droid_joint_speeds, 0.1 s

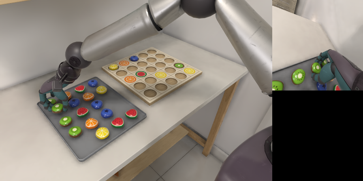R joints -12 60 35 69 -36 23 1, 619 397 784, 0 1 -100, 65 76 1, 36, tips 15 19 124, 23 70 126, 6 70 126, -10 40 60, -21 39 54. Torso joints 572. Camera 53 424 1256, 66 -41 -62, -53 -85 0

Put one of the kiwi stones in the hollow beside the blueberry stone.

[0.37, -0.19, -0.01, 0.19, 0.10, 0.00, -0.03, 0.78, -0.005, -0.013, 0.005, 0.000, 0.000, 0.000, 0.011, 0.016, 0.005, 0.001, 0.009, -0.017, -0.002, 0.005, -0.009, 0.000]
